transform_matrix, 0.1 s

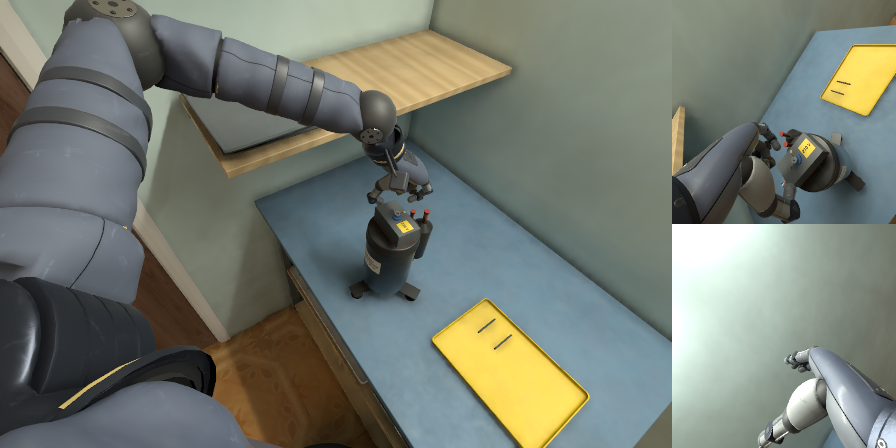R 428 -345 1633, 94 33 -6, 31 -93 -21, 96, tips 15 -12 123, 21 106 124, 4 106 125, -13 107 122, -28 104 102. L 561 169 1131, -1 22 -98, -70 69 16, 33, tips 15 -13 109, 15 -81 110, 6 -43 74, -10 -41 66, -22 -39 59. Base. Head 31 50. Camera 116 37 1597, 55 33 -76, 51 -86 0
right matrix: 0.120 0.311 0.943 0.428 -0.177 -0.928 0.329 -0.345 0.977 -0.206 -0.056 1.633; gripper: 0.096; thumb: 0.015 -0.012 0.123; index: 0.021 0.106 0.124; middle: 0.004 0.106 0.125; ring: -0.013 0.107 0.122; little: -0.028 0.104 0.102
left matrix: -0.711 -0.703 -0.013 0.561 -0.688 0.692 0.218 0.169 -0.144 0.164 -0.976 1.131; gripper: 0.033; thumb: 0.015 -0.013 0.109; index: 0.015 -0.081 0.110; middle: 0.006 -0.043 0.074; ring: -0.010 -0.041 0.066; little: -0.022 -0.039 0.059
base: 0.000 0.000 0.000
head: 0.539 0.869

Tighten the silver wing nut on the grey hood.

right matrix: 0.120 0.311 0.943 0.428 -0.175 -0.928 0.329 -0.342 0.977 -0.205 -0.057 1.634
left matrix: -0.766 -0.639 0.069 0.527 -0.622 0.764 0.172 0.188 -0.163 0.089 -0.983 1.144; index: 0.015 -0.080 0.110; little: -0.021 -0.039 0.059
head: 0.537 0.869
